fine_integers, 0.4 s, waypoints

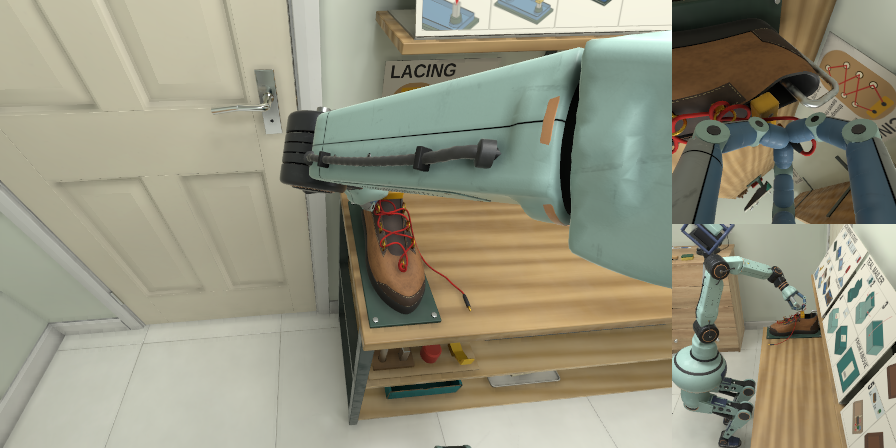R 520 81 970, 61 -48 -63, 55 -32 77, 0, tips 0 -4 130, 9 5 134, -9 5 134. Base. Head -5 46. Camera 91 203 1305, 70 -6 -72, -8 -100 0
51956,8103,96984,20202,10905,4364,28,0,-411,13020,870,501,13406,-915,467,13395,0,0,0,-822,7988

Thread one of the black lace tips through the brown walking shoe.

51950,8106,97562,20204,10900,4372,0,0,222,12596,-523,-317,12312,478,-246,12295,10,1,0,-847,7988
